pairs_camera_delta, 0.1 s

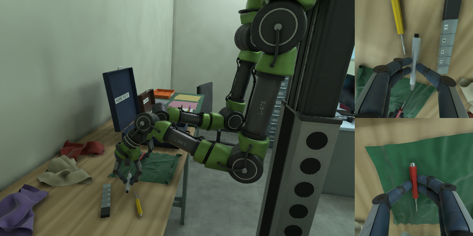R -170 178 1068, -11 94 32, 98 16 -13, 9, tips 0 -12 145, 12 14 146, -12 14 146. L -182 230 825, -4 95 31, -99 0 -11, 8, tips 0 13 145, 12 -12 146, -12 -12 147. Base. Camera 1356, 5 -95 -31

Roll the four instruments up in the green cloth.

R: position x=+1 y=+8 z=+2 grip=-9 thumb thumb_x=+0 thumb_y=+12 thumb_z=-5 index index_x=+0 index_y=-9 index_z=-3 middle middle_x=+0 middle_y=-10 middle_z=-4 | L: position x=+2 y=-3 z=+6 rotation rx=+0.4 ry=+0.8 rz=+0.1 grip=-8 thumb thumb_x=+0 thumb_y=-12 thumb_z=-5 index index_x=+0 index_y=+9 index_z=-3 middle middle_x=+0 middle_y=+10 middle_z=-4 | base forward=+0 left=+0 turn_left=+0.0
